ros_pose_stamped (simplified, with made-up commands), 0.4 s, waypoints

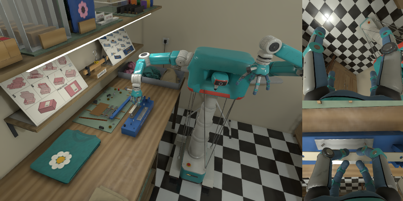R 279 -556 957, 0 0 -100, -66 75 0, 24, tips 0 -18 122, 19 0 122, 0 19 122, -20 0 122. L 399 132 1324, 1 0 -100, 0 -100 0, 126, tips 0 73 123, 73 0 123, 0 -73 123, -73 0 123. Base. Camera 1311 -158 1773, -78 -22 -58, -29 96 4
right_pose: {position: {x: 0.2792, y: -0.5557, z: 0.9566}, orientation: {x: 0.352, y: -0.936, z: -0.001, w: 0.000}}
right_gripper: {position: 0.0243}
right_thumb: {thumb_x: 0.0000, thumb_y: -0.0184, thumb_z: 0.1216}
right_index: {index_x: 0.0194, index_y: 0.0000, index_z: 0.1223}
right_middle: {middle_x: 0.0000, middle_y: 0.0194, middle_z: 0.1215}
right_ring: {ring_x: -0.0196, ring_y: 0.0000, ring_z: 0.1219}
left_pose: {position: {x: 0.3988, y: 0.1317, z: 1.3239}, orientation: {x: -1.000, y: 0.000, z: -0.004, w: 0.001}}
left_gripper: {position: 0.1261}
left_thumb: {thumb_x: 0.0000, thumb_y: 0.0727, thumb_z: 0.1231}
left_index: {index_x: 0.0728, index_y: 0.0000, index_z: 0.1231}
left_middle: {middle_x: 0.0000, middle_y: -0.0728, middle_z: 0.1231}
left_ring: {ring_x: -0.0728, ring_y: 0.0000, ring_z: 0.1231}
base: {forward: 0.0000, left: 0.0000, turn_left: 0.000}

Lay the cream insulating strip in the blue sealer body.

right_pose: {position: {x: 0.3057, y: -0.5249, z: 0.9374}, orientation: {x: 0.360, y: -0.933, z: -0.005, w: 0.002}}
right_gripper: {position: 0.0093}
right_thumb: {thumb_x: 0.0000, thumb_y: -0.0106, thumb_z: 0.1177}
right_index: {index_x: 0.0055, index_y: 0.0000, index_z: 0.1154}
right_middle: {middle_x: 0.0000, middle_y: 0.0074, middle_z: 0.1165}
right_ring: {ring_x: -0.0066, ring_y: 0.0000, ring_z: 0.1159}
left_pose: {position: {x: 0.3986, y: 0.1318, z: 1.3240}, orientation: {x: -1.000, y: 0.000, z: -0.003, w: 0.001}}
